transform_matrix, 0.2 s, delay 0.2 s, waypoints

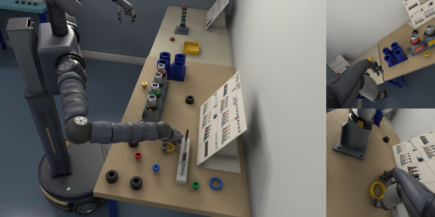R 442 -477 16, 0 0 -100, 77 64 0, 48, tips 15 13 125, 24 75 126, 6 76 126, -10 40 65, -21 39 59. L 420 299 303, 0 0 -100, -96 26 0, 46, tips 15 -16 124, 24 -77 125, 6 -78 125, -10 -40 66, -21 -39 59. Base. Camera 108 -1230 937, 28 71 -65, 95 -31 6
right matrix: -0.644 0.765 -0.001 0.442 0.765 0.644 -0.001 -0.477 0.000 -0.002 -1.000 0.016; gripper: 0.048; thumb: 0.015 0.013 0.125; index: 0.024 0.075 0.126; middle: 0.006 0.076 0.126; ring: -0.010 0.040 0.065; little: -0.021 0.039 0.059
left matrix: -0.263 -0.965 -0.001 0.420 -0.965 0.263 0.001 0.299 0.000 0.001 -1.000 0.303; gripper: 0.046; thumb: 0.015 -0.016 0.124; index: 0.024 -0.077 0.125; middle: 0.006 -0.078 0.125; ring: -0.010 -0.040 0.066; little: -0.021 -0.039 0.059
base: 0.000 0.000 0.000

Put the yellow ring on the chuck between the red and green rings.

right matrix: -0.637 0.771 -0.002 0.442 0.771 0.637 -0.001 -0.478 0.000 -0.002 -1.000 0.026; gripper: 0.032; thumb: 0.016 0.039 0.119; index: 0.023 0.062 0.122; middle: 0.006 0.063 0.121; ring: -0.010 0.040 0.061; little: -0.020 0.040 0.056
left matrix: -0.263 -0.965 -0.001 0.420 -0.965 0.263 0.000 0.299 0.000 0.001 -1.000 0.303; gripper: 0.048
